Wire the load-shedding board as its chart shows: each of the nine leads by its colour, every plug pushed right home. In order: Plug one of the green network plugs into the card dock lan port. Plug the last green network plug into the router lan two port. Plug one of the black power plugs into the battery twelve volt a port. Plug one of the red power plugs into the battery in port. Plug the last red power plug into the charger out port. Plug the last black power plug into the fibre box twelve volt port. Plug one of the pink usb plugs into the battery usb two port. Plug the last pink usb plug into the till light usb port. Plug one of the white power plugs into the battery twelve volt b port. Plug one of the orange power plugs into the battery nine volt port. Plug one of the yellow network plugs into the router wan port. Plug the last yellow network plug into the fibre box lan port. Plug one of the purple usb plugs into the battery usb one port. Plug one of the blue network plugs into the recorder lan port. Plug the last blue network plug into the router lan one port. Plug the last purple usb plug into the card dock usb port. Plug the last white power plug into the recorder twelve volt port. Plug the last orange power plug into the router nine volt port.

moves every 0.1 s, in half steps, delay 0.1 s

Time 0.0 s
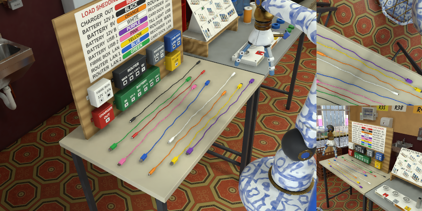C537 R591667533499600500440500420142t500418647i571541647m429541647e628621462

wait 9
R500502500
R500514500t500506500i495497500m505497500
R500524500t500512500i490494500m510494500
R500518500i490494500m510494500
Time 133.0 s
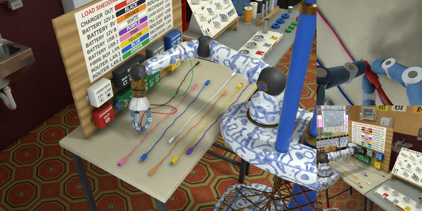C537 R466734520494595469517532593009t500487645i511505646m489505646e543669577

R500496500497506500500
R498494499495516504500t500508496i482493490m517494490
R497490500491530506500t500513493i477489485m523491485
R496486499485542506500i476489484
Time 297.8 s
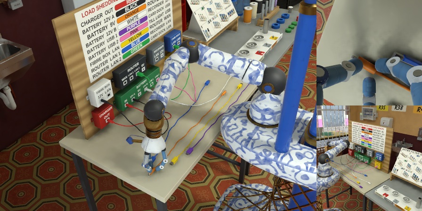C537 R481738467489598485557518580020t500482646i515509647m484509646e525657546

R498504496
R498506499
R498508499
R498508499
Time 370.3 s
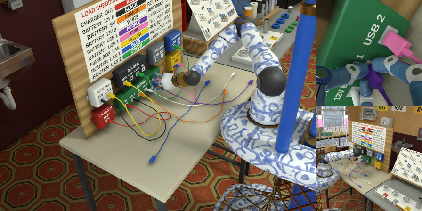C537 R481725595427542553533591474014t500490642i516505645m484506646e588657596

Rt500483506i505508502m496507501
Rt500482507m497506501
Rt500479507
R498498503t500478507m499502500
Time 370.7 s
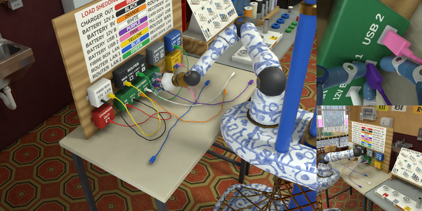C537 R481726595427542553533591474025t500487642i521513647m479513647e588657596

R498498503t500476508i501501500
R496496502t500476508i500501500m501500500
R496496502t500476508i499499500m501499500
R498496503t500476507
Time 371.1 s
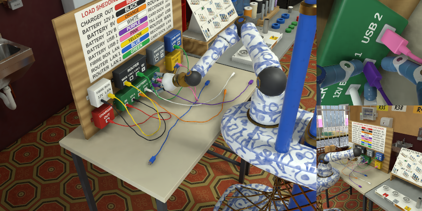C537 R482725595427542553533591474029t500482644i521514647m479514647e588657596

R498494503t500476507i499498500m501498500
R499492502t500477506i499498500m501498500
R503488500
R509482494i499498499
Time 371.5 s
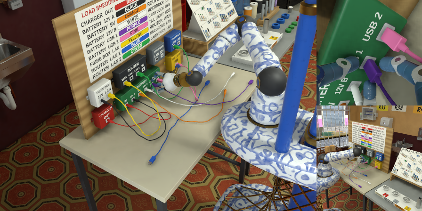C537 R483725594426542553533591474031t500475647i520512647m481512647e589656596

R521474489500502500500t500485503
R535464484498508496500t500492502
R552452482493516490500t500509498
R568442484488526483500t500516497
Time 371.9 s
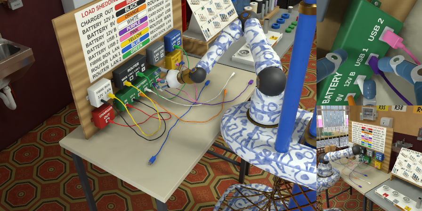C537 R489718591430544556533590471040t500460651i519511646m481512647e592651595

R579442492483536479500t500516496
R582448502477544477500t500510497
R580462511474548478500
R571476519473546479500e526462472
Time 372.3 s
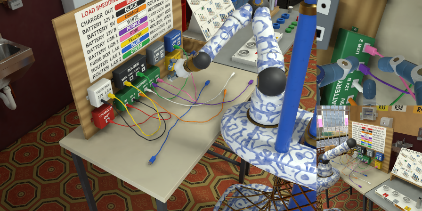C537 R507707590454561565534580450029t500477647i519510646m481511647e598632586

R563488526471546483500e525484487
R560498531471544488500e522494494
R557504534472544491500e522502501
R561510539469548491500e522510507
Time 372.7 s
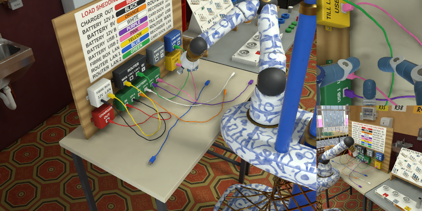C537 R522705596482577561520563425028t500478647i519510646m481511647e605627582

R563518543466552494500e526518509
R562526545468554498500e526526515
R556534543472552501500
R548544539473548502500
